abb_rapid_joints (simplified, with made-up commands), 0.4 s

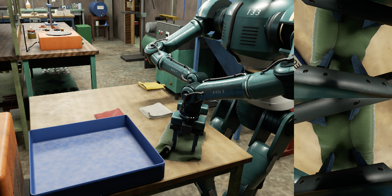R joints 63 11 -98 103 54 -84 46, 336 29 17, 11 1 -99, 76 -65 8, 55. L joints 75 34 -107 103 73 -62 -58, 403 99 17, 1 -12 -99, -74 66 -8, 56. Torso joints 434. Base. Camera 891 757 518, -43 -83 -37, -89 45 2
T_ROB_R: MoveAbsJ [62.5,11.0,-97.9,102.5,54.2,-84.2,45.9], v10, fine, tool0;
T_ROB_R: g_MoveTo 55.4;
T_ROB_L: MoveAbsJ [75.5,33.9,-106.9,102.9,73.1,-62.4,-58.2], v10, fine, tool0;
T_ROB_L: g_MoveTo 56.2;
Set_torso [434.4];
Set_base [0.0,0.0,0.0];

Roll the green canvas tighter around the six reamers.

T_ROB_R: MoveAbsJ [62.2,10.8,-98.2,102.1,54.1,-84.0,45.9], v10, fine, tool0;
T_ROB_R: g_MoveTo 56.5;
T_ROB_L: MoveAbsJ [75.1,34.0,-107.2,102.6,73.0,-62.2,-58.4], v10, fine, tool0;
T_ROB_L: g_MoveTo 57.3;
